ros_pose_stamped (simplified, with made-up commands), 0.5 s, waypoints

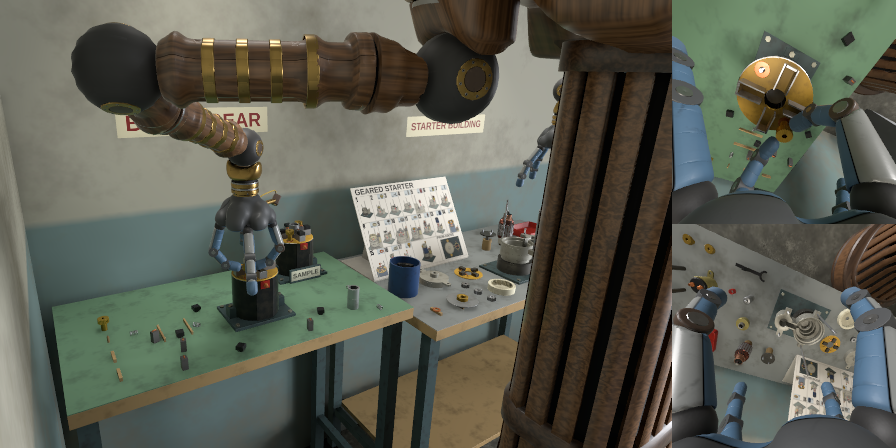R 390 -636 1061, 0 0 -100, 44 90 0, 195, tips 0 -110 179, 109 0 179, 0 109 179, -109 0 179. L 529 364 935, 0 0 -100, -37 -93 0, 28, tips 0 24 163, 145 0 159, 0 -24 163, -145 0 157. Base. Camera -393 791 1373, 77 -56 -31, -58 -81 3
right_pose: {position: {x: 0.3898, y: -0.6360, z: 1.0606}, orientation: {x: 0.228, y: 0.974, z: 0.000, w: 0.001}}
right_gripper: {position: 0.1954}
right_thumb: {thumb_x: 0.0000, thumb_y: -0.1096, thumb_z: 0.1789}
right_index: {index_x: 0.1094, index_y: 0.0000, index_z: 0.1790}
right_middle: {middle_x: 0.0000, middle_y: 0.1094, middle_z: 0.1790}
right_ring: {ring_x: -0.1094, ring_y: 0.0000, ring_z: 0.1790}
left_pose: {position: {x: 0.5290, y: 0.3639, z: 0.9348}, orientation: {x: 0.982, y: -0.189, z: -0.001, w: 0.000}}
left_gripper: {position: 0.0282}
left_thumb: {thumb_x: 0.0000, thumb_y: 0.0238, thumb_z: 0.1628}
left_index: {index_x: 0.1446, index_y: -0.0002, index_z: 0.1589}
left_middle: {middle_x: -0.0004, middle_y: -0.0240, middle_z: 0.1629}
left_ring: {ring_x: -0.1455, ring_y: 0.0000, ring_z: 0.1574}
base: {forward: 0.0000, left: 0.0000, turn_left: 0.000}

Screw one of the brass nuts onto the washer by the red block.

right_pose: {position: {x: 0.3896, y: -0.6358, z: 1.0602}, orientation: {x: 0.228, y: 0.974, z: 0.000, w: 0.000}}
left_pose: {position: {x: 0.5290, y: 0.3628, z: 0.9340}, orientation: {x: 0.983, y: 0.183, z: 0.001, w: 0.001}}
left_gripper: {position: 0.0175}
left_thumb: {thumb_x: 0.0000, thumb_y: 0.0154, thumb_z: 0.1629}
left_index: {index_x: 0.1456, index_y: -0.0002, index_z: 0.1579}
left_middle: {middle_x: -0.0002, middle_y: -0.0213, middle_z: 0.1623}
left_ring: {ring_x: -0.1448, ring_y: 0.0000, ring_z: 0.1582}
